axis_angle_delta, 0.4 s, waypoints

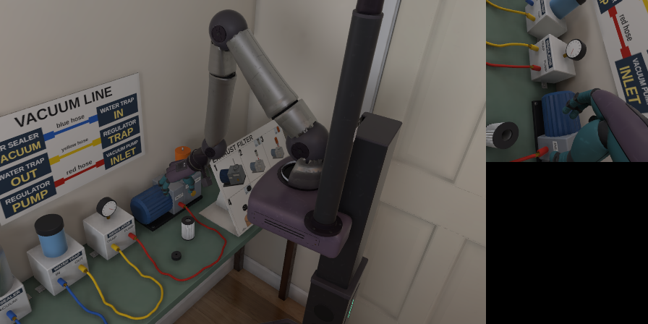R 466 37 172, 20 -27 -94, 78 62 -2, 60, tips 15 9 124, 24 85 126, 6 84 125, -10 40 66, -21 39 60. Base. Camera -244 902 1015, 40 -74 -54, -86 -51 6

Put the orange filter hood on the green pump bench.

position: 5.1 -7.4 6.6; rotation: -0.51 -0.39 -0.76 9.8; gripper: 6.9; thumb: 0.0 -0.5 0.0; index: 0.0 0.4 0.0; middle: 0.0 0.5 0.0; little: 0.0 0.0 0.0
base: 0.0 0.0 0.0
